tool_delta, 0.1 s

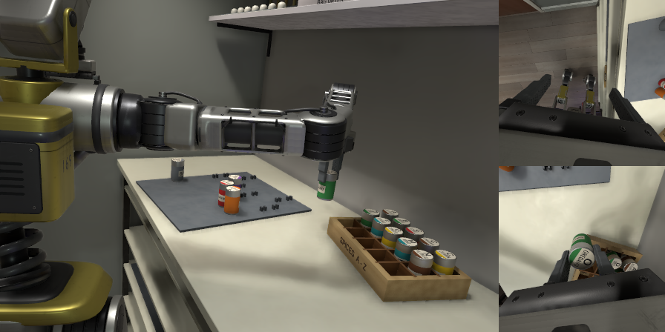R 236 280 959, -1 100 0, 76 0 65, 42. L -458 172 1034, 0 100 0, 99 0 14, 110. Base. Camera 444, 3 27 96, 100 -10 0

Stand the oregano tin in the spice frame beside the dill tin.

R455520500500499481494 L500500500 B500500500
